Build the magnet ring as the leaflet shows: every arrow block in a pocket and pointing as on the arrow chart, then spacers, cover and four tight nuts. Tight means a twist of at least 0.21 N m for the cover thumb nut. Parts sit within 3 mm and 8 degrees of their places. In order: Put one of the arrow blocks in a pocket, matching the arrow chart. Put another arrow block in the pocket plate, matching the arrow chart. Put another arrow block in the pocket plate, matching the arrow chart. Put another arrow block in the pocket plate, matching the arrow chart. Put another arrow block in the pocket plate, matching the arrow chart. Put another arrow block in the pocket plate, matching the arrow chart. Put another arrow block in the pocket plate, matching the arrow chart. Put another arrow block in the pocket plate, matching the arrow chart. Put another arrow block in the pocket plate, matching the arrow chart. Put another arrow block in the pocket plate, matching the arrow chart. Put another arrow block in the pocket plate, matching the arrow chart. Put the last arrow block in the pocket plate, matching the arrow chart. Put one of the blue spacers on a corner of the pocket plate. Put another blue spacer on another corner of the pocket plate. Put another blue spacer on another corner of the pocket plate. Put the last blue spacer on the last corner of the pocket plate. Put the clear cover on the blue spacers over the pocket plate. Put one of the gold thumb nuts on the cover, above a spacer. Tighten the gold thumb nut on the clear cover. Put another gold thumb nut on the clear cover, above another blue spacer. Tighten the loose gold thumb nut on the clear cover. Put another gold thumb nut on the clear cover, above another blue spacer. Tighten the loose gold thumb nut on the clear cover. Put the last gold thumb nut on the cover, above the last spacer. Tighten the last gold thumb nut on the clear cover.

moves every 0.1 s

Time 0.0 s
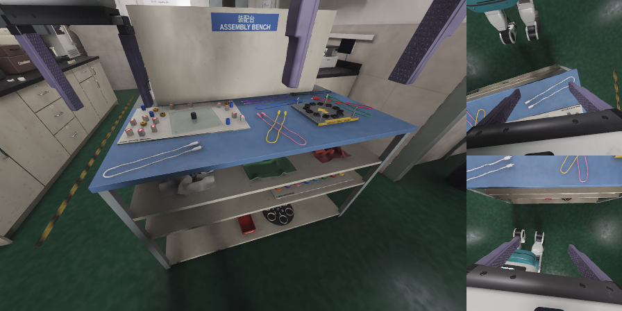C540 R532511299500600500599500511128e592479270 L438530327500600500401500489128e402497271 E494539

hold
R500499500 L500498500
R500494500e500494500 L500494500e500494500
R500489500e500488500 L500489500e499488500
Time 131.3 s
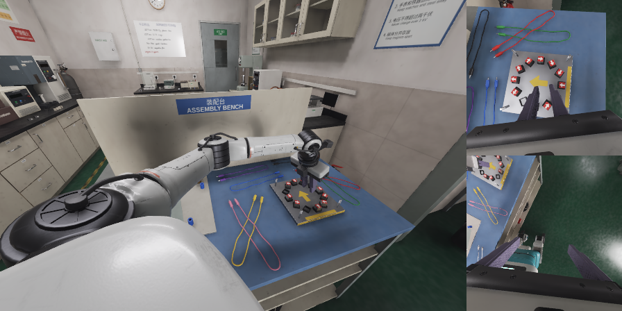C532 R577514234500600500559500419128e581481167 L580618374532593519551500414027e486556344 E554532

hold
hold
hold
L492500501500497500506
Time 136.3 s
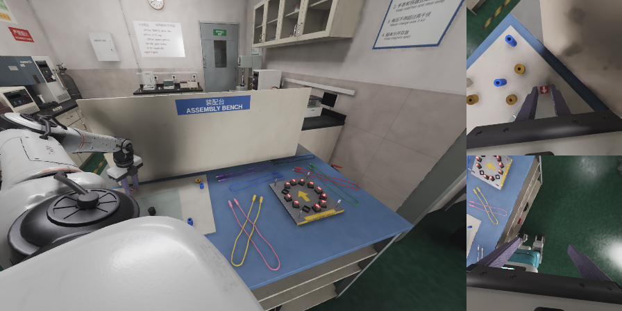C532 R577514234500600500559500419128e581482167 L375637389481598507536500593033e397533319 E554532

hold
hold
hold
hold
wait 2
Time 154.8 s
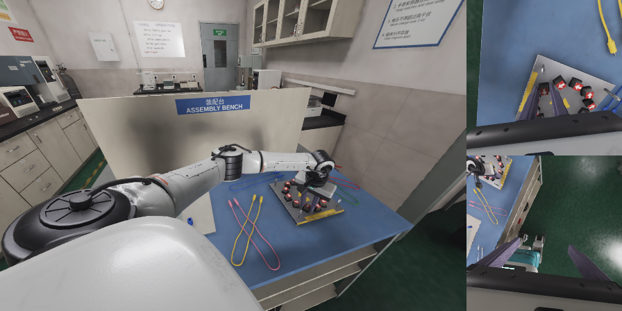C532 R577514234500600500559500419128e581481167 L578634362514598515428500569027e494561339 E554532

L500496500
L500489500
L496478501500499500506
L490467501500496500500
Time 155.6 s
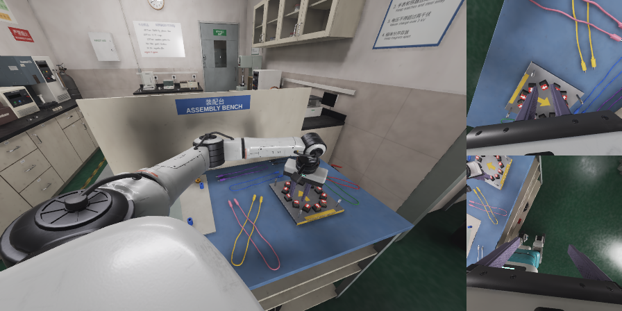C532 R577514234500600500559500419128e581481167 L561619363510598518414500551033e479555347 E554532

L437500501497475501500
L437501501497474501500
L437502501498474501500
L437502501498475501500
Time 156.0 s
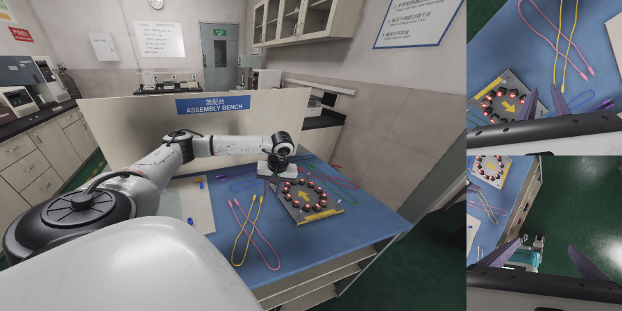C532 R577514234500600500559500419128e581481167 L534619363503598518401501514033e456554349 E554532

L437501501497475501500
L438501501497475501500
L438501501498474501500
L437501500498474500500
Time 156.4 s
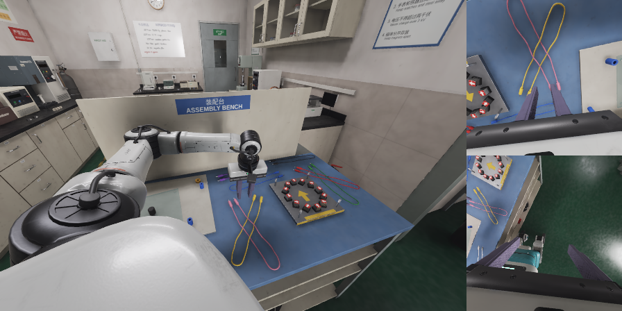C532 R577514234500600500559500419128e581481167 L507619364497599515403501476033e434549346 E554532

L438500500497475500500
L439500500497475500500
L439500501498475500500
L439500501498475499500
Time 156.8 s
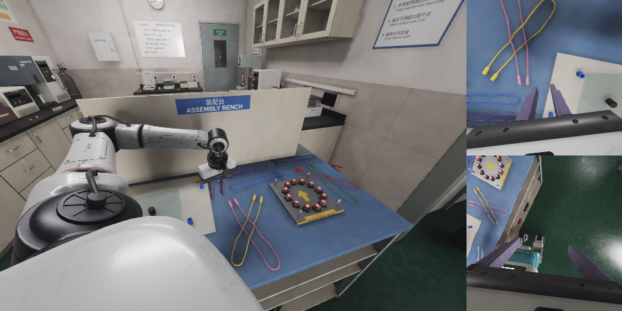C532 R577514234500600500559500419128e581481167 L479619364493599510419500441033e413538335 E554532

L439500500499475499500
L439500500499476499500
L439500500498476499500e473479465
L440500501499475499500
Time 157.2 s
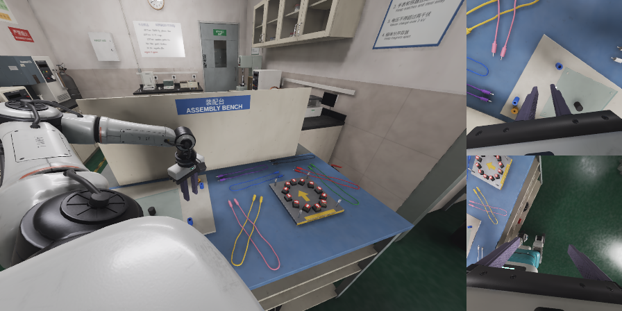C532 R577514234500600500559500419128e581482167 L452619364493600505447500415033e399527320 E554532

L440500501499475499500
L439500501499475499500
L440500501500475499500
L440500501500476499500e490495476
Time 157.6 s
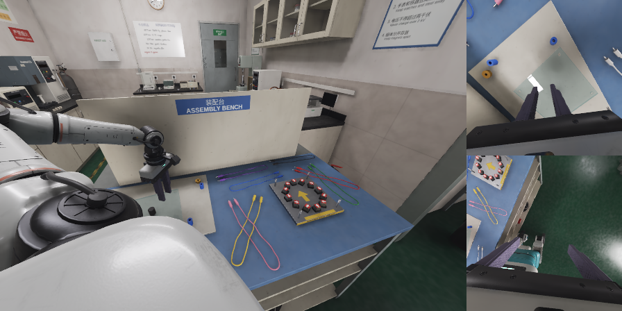C532 R577514234500600500559500419128e581482167 L425619364494600502483500401033e392520306 E554532

L440500501500476499500e491498478
L440500501500475499500e493500482
L440500501500475499500e494502486
L441500501500475499500e495505490
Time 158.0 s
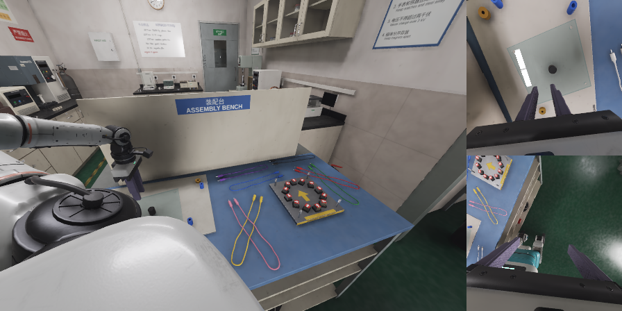C532 R577514234500600500559500419128e581481167 L402619364496600500517500401033e389520298 E554532

L440500502501475499500
L440500502501476499500
L441500502501476499500
L444502502501477499500
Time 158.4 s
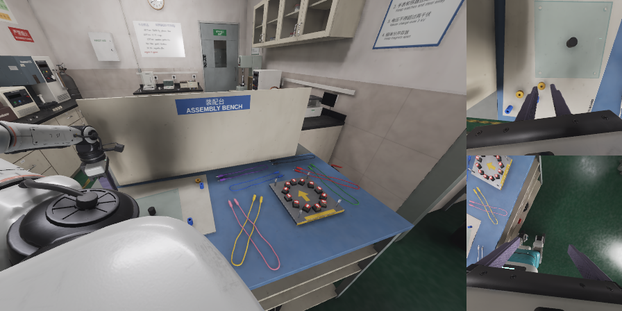C532 R577514234500600500559500419128e581481167 L372619365500600499556500417033e387524297 E554532

L453510502501481500500
L468522501501487501500
L482525501501492501500
L493520501
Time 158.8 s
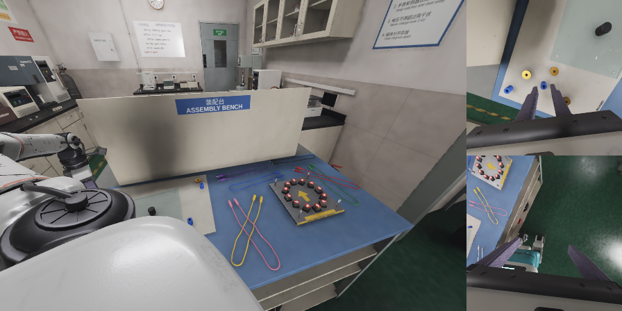C532 R577514234500600500559500419128e581481167 L357627365501600500573500432033e388532302 E554532

L498512501
hold
L500501500
hold
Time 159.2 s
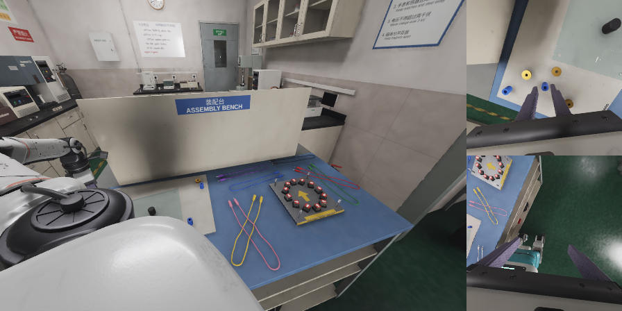C532 R577514234500600500559500419128e581481167 L357630366500600501573500432033e388534303 E554532

hold
L500503500
L500508499
L500513499
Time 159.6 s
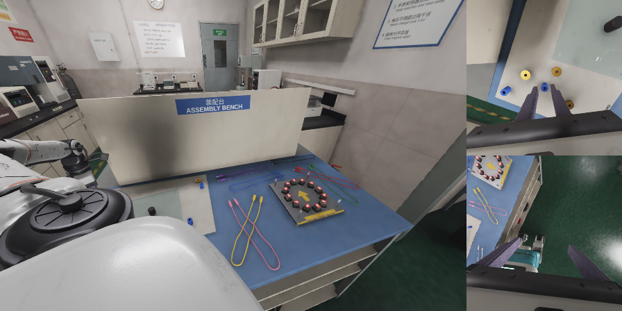C532 R577514234500600500559500419128e581481167 L357632365500600501573500432033e388535303 E554532

L501515500e499513502
L501513500e500509501
L500509499e500505503
Le500502501
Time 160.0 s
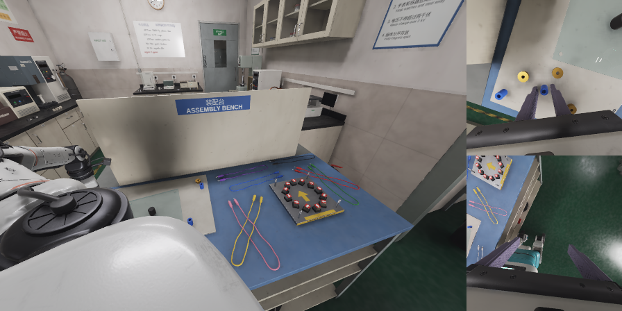C532 R577514234500600500559500419128e581482167 L357638365500600500573500432033e388539304 E554532

L500501500
hold
L500500500500500500467
hold
hold
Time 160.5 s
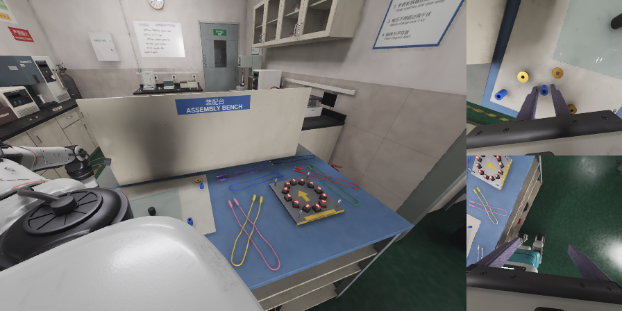C532 R577514234500600500559500419128e581481167 L357637365500600501573500432030e388539304 E554532

hold
hold
hold
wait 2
L500492500
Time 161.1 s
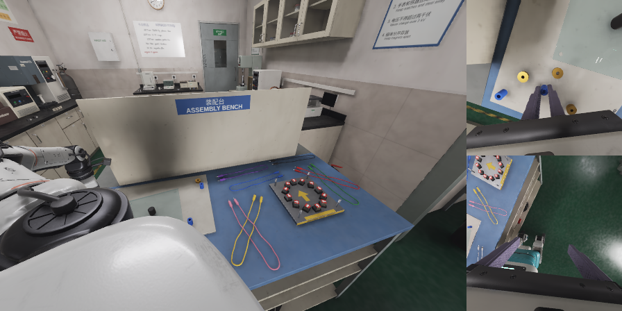C532 R577514234500600500559500419128e581481167 L357637365500600501573500432019e388539304 E554532

L501482500
L504468499
L511459499
L527462498
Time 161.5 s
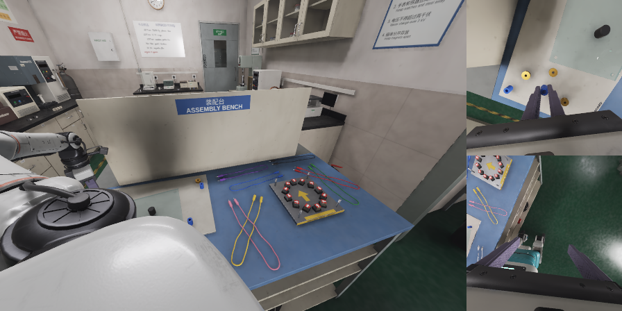C532 R577514234500600500559500419128e581481167 L361622365499600501573501432019e387530300 E554532

L543473497e499474484
L554486497e501479488
L559496497e503482494
L562500496e504486500
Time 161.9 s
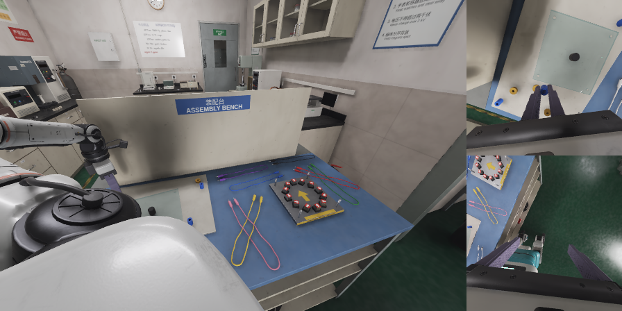C532 R577514234500600500559500419128e581482167 L384617364499600501573501432019e388519295 E554532

L562501496e505488503
L562501496e506491508
L562500496e507492512
L562500496e507496515
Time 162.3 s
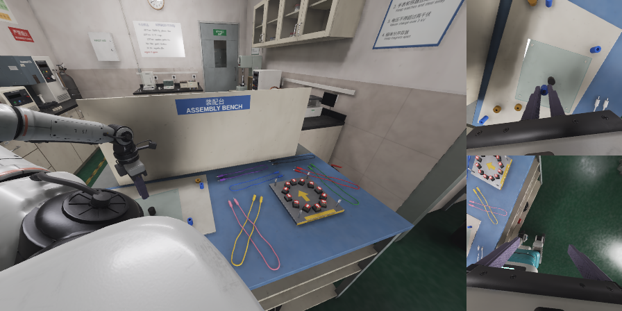C532 R577514234500600500559500419128e581481167 L412617362499600501573501432019e391514298 E554532

L561500496e508500519
L561500496e509503522
L561501496e510507526
L561501496
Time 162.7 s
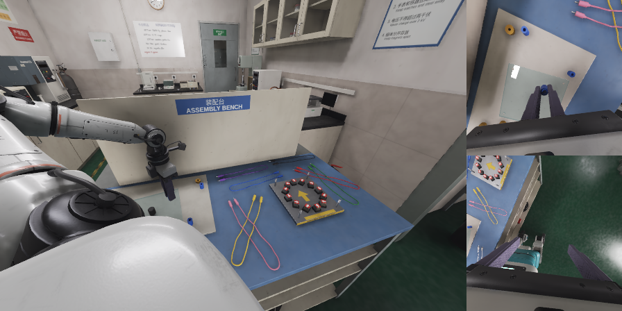C532 R577514234500600500559500419128e581482167 L439617360499600500573501432019e395515308 E554532

L561500496
L561500496
L562500496
L561500497
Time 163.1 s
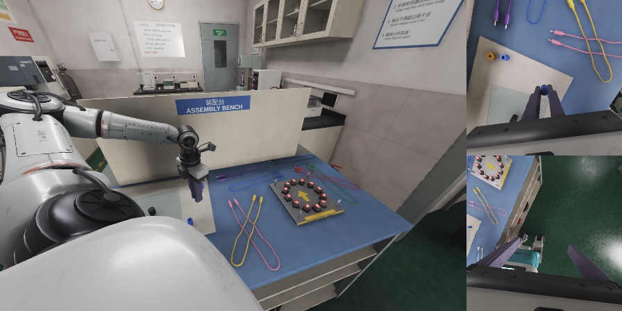C532 R577514234500600500559500419128e581482167 L466617358499600500573501432019e402523323 E554532

L561501497
L561501497
L561500496
L561500496
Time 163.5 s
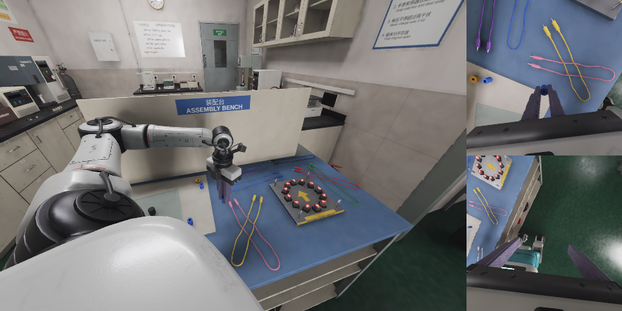C532 R577514234500600500559500419128e581482167 L493618357500600500573500432019e418542339 E554532

L561500496
L562500496e558531519
L562500496e561523514
L561500496e560520508
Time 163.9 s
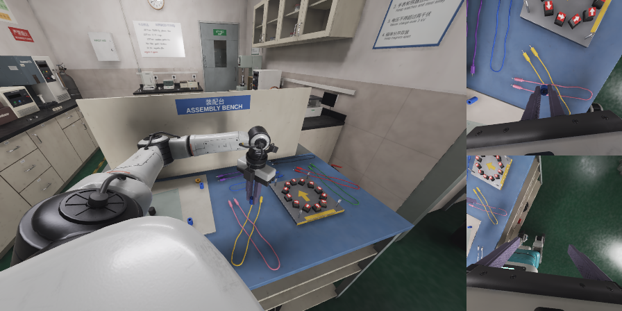C532 R577514234500600500559500419128e581481167 L517617356499600500573501432019e443556347 E554532

L561501496
L561500496
L561500496
L560501496
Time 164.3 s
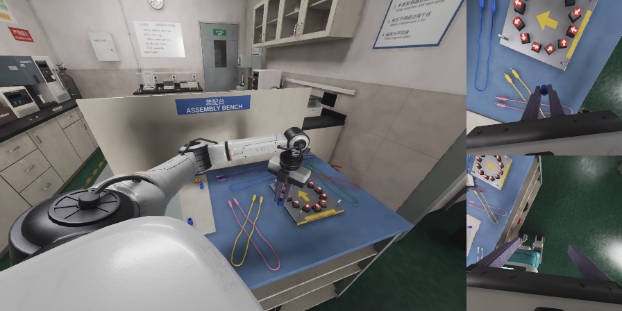C532 R577514234500600500559500419128e581481167 L548617353499600500573501432019e471561347 E554532

L556501497
L546502498
L534505499
L519509500
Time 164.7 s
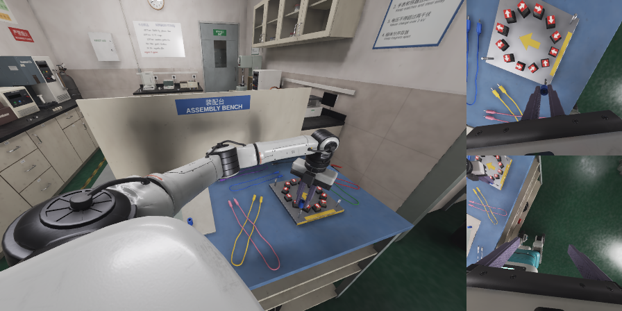C532 R577514234500600500559500419128e581481167 L566619352499600500573501432019e492560341 E554532

L507512500500500499500
L501509501
hold
hold
hold
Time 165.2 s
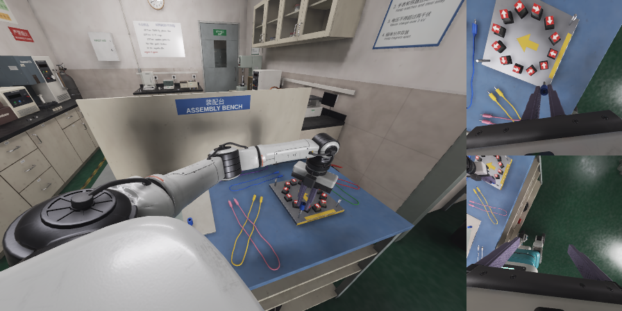C532 R577514234500600500559500419128e581481167 L567621353500600500573500432019e493561340 E554532

L499503499
L498507498
L498509499
L500510500
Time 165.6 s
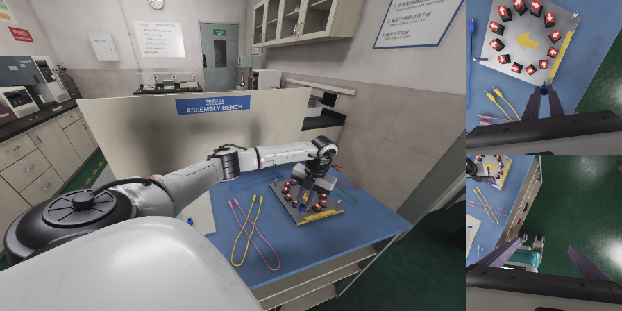C532 R577514234500600500559500419128e581482167 L566623352500600500573500432019e492562340 E554532

L500513500
L500518500500500500500
L499518500
L500517499
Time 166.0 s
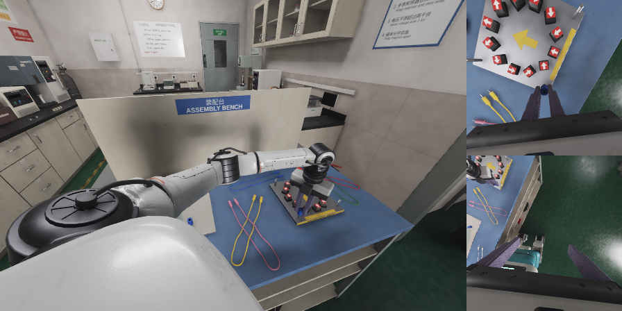C532 R577514234500600500559500419128e581481167 L566630352500600500573500432019e492565339 E554532

L500515499
L499512499
L499507500
hold
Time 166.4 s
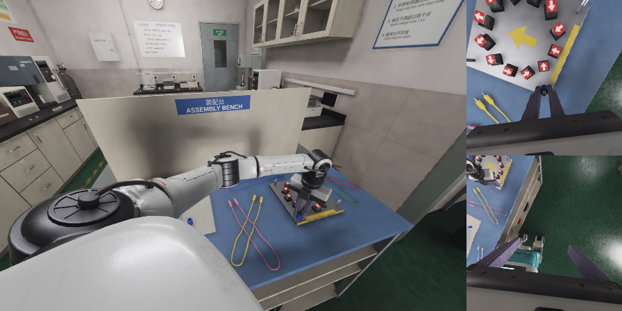C532 R577514234500600500559500419128e581481167 L566636352500600500573500432019e492567338 E554532

hold
L499500499500500500514
L499500499500500500510
hold
hold
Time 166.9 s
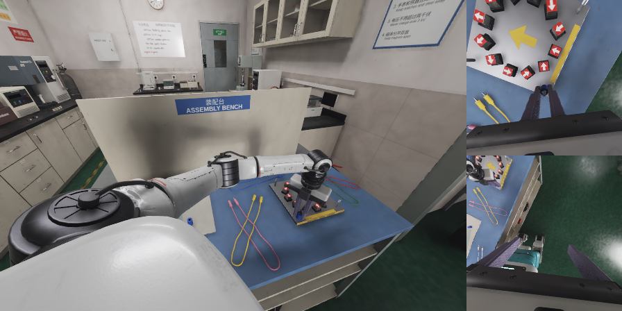C532 R577514234500600500559500419128e581481167 L566636352500600500573500432029e492567338 E554532

hold
hold
L501498501
L501491501
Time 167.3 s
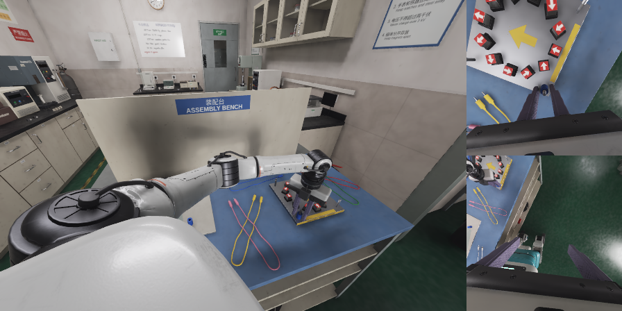C532 R577514234500600500559500419128e581481167 L566635352500600500573500432029e492567338 E554532

L499482500500500500505
L493470501500499500500
L484463502501497500500
L467469505501493499500
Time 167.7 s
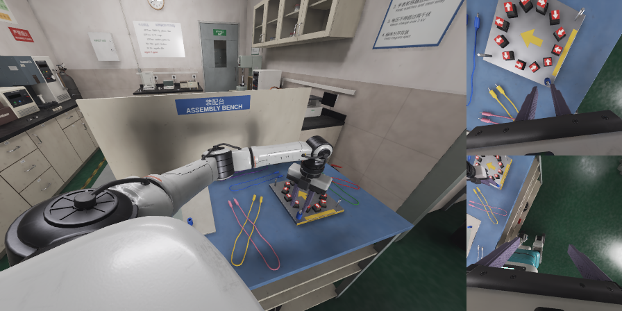C532 R577514234500600500559500419128e581481167 L561621353501600502576500435034e488563342 E554532

L451482507501490499500
L441494509501489499500
L438499510502488499500
L437501509502487499500
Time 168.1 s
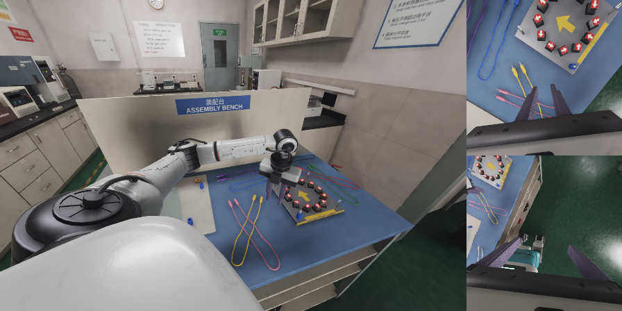C532 R577514234500600500559500419128e581482167 L536618357503600506586500449034e463562348 E554532

L437501509502487499500
L437501510502487499500
L437501509501488500500
L437500509502488500500
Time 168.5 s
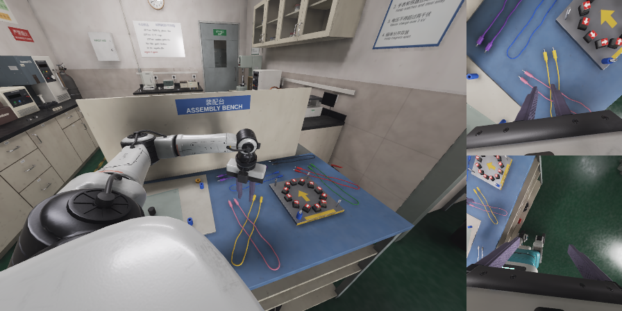C532 R577514234500600500559500419128e581482167 L508619361504599510594500466034e434554345 E554532

L437500509502488500500
L438500509502488499500
L438500510502487500500
L437500510502487500500
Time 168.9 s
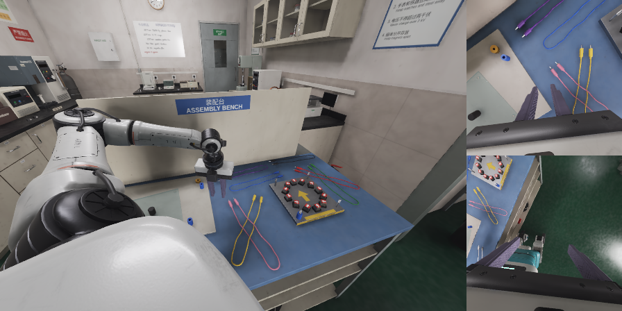C532 R577514234500600500559500419128e581482167 L480619365502599515599500485034e412535334 E554532

L437500510503488500500
L437500509503488500500e476464465
L437500509503488500500e481471466
L437499510503488501500e485476468
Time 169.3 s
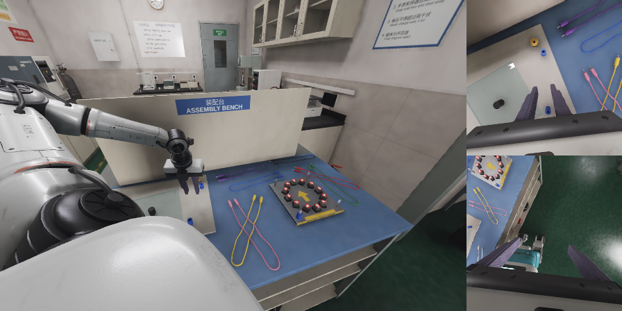C532 R577514234500600500559500419128e581482167 L456619369500598519600499501034e401518318 E554532

L437499510503488501500e488481471
L437499510503487501500
L437500509503487501500
L437500509503488501500
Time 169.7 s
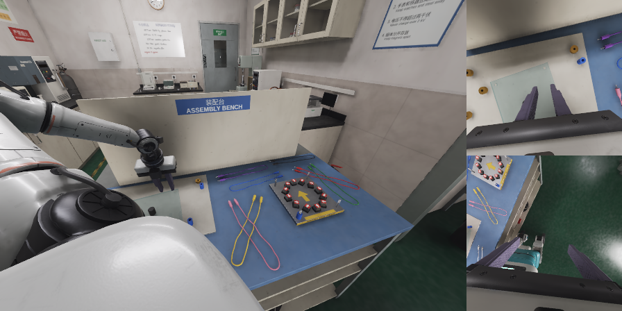C532 R577514234500600500559500419128e581482167 L424619374495597523597500523034e396510306 E554532

L437500509502488501500
L437500509502488501500e493502486
L437499509503488502500e493505488
L436499509503487502500e494506491
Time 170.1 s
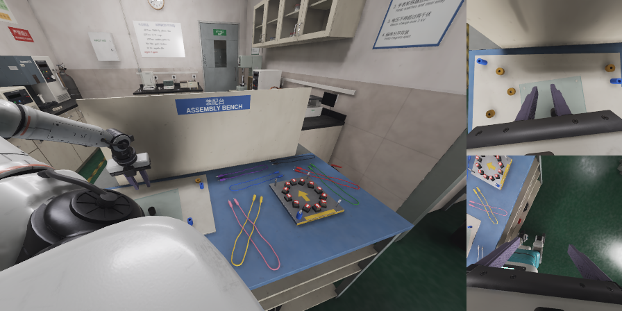C532 R577514234500600500559500419128e581482167 L400618377490596525592500538034e393510300 E554532

L436500509503487502500e494509495
L437500509503488502500e494512498
L437500509503488502500e495514502
L436499509503487503500e496517505
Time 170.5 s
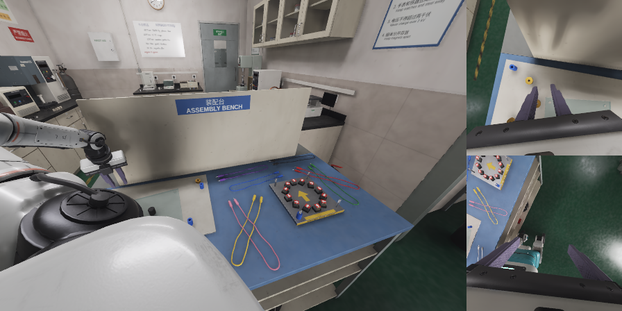C532 R577514234500600500559500419128e581482167 L368618381482595527582499557034e390516299 E554532

L437499509502488503500
L439501508502488503500
L443505508502489503500
L456516506502491502500
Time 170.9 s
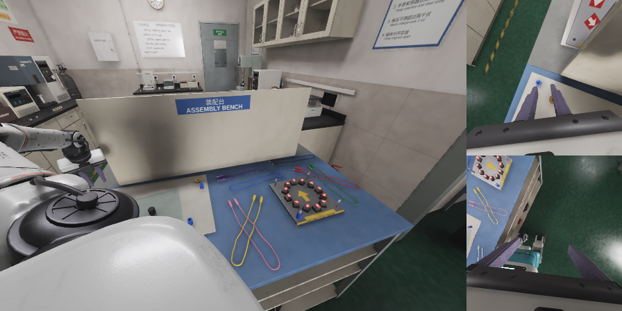C532 R577514234500600500559500419128e581482167 L342620385475593526571500571034e389527304 E554532

L472526505502494502500
L487524503
L497517502
L500509501
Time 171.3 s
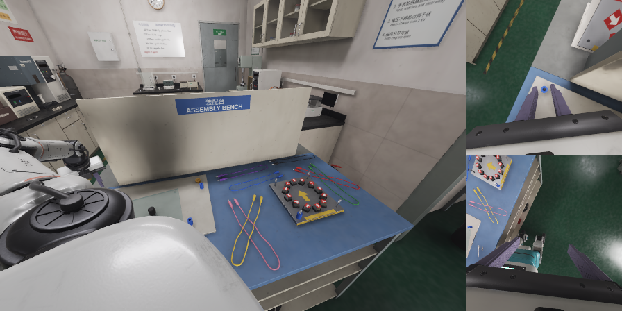C532 R577514234500600500559500419128e581481167 L337629385473593526568500573034e391536309 E554532

hold
hold
hold
L501500500
L501501500
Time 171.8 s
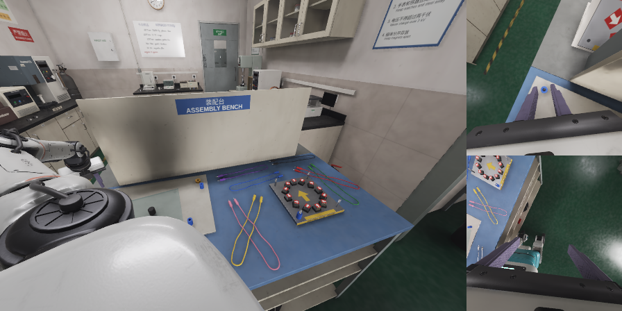C532 R577514234500600500559500419128e581481167 L337629386472593526568500573034e391536309 E554532

L500507499
L500514499
L500516500
L500514500
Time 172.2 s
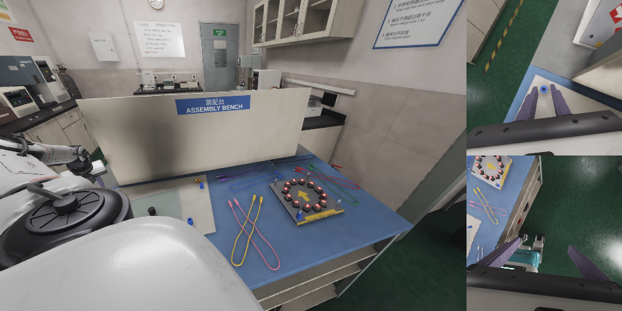C532 R577514234500600500559500419128e581481167 L337634385473593526568500573034e391540310 E554532

L500508499
hold
hold
L500500500500500500466
hold
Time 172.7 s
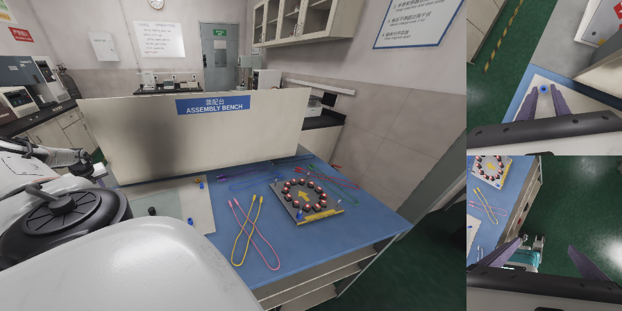C532 R577514234500600500559500419128e581481167 L337636385473593526568500573034e391541311 E554532

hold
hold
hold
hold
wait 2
